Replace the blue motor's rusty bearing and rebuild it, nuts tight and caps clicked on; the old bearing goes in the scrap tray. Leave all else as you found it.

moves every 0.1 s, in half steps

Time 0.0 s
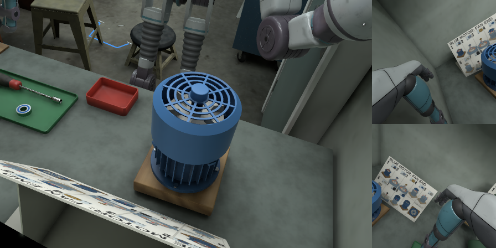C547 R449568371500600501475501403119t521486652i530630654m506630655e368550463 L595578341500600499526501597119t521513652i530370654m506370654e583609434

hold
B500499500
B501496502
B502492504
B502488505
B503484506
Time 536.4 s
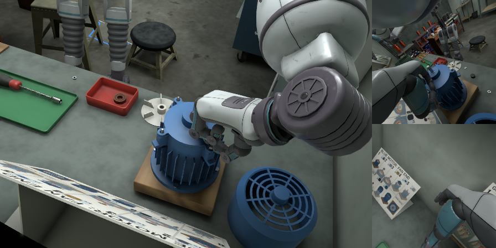C547 R408568360500600501496501400119t521486652i530630654m506630655e309550432 L528613338492600505572510432000t524454633i528430636m509444578e549541422

L502500499502516496500
L502500499
Lt501493497i501507495
Lt501494498i501506496
Lt501497499i500504498
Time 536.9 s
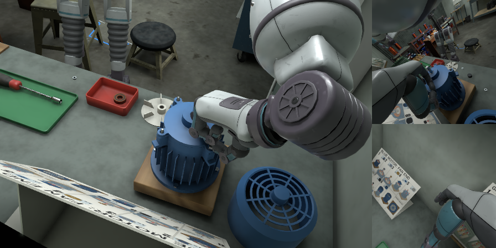C547 R408568360500600501496501400119t521486652i530630654m506630655e309550432 L528613338494600506570509429000t524454633i528429636m509444578e546540419

hold
L502500499i500505497m500500501
L503500498i501504497
Li501505497
Lt500496499i501506497
Lt500496498i501507496
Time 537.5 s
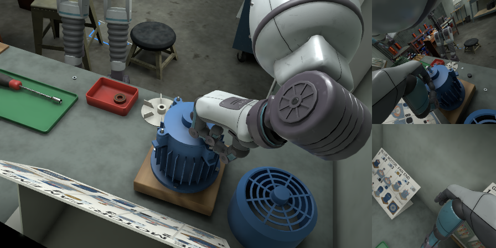C547 R408568360500600501496501400119t521486652i530630654m506630655e309550432 L528613338494600506570509429000t524453633i527429636m509444579e545540419

Li501506497
Lt501499499i501502499
Lt500501500i501500500
Li500499500
Lt500502500
Lt500502500i499499499
L500502500t500503500i499497499
Lt500502500
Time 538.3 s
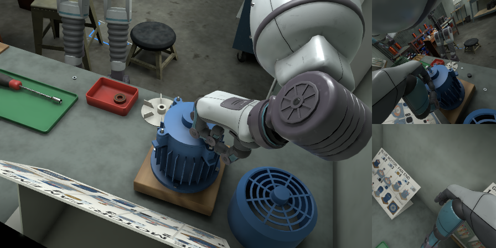C547 R408568360500600501496501400119t521486652i530630654m506630655e309550432 L528613338494600506570509429000t525456633i527427636m509444579e545540419

Li500498500m500501503
L500500500499494498500m500501507
L500498500499484498500i500501500m500500507
L503496500499452498500t500501501m500500508e562494542
L503492500498418497500m499500507
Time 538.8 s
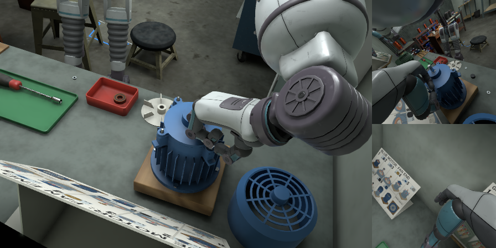C547 R408568360500600501496501400119t521486652i530630654m506630655e309550432 L528613338495600505581507442002t525457633i527425636m509445587e551540423

L505492504496398495500e625490602
L504494505495390496500e623486613
L501494504496396495500m500500501
L498498504498408497500
L497498500498416497500e560474573
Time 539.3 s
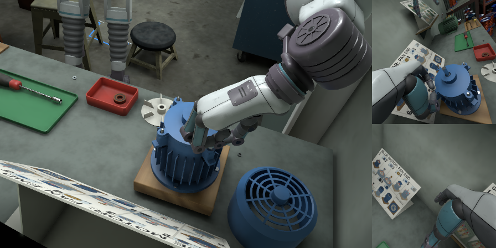C547 R408568361500600501496501400119t521486652i530630654m506630655e309550432 L529612338500600501595499530002t525458634i527425636m508445592e578536448

L500500500499426498500
L498498501499436498500
L500500503500440497500
L500498500500440497500e515470521
L498500501500442497500
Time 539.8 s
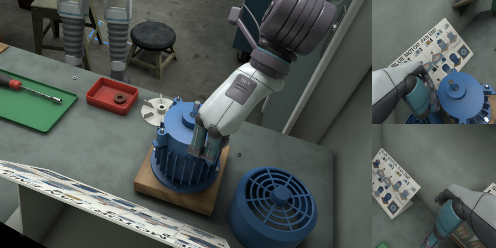C547 R408568360500600501496501400119t521486652i530630654m506630655e309550432 L529612339502600504559495580002t525458634i527425636m508445592e586529457

L498502501500442497500
L498506501502446496500e504500505
L500504500503454498500
L502506499502464499500
L499502498499480498500
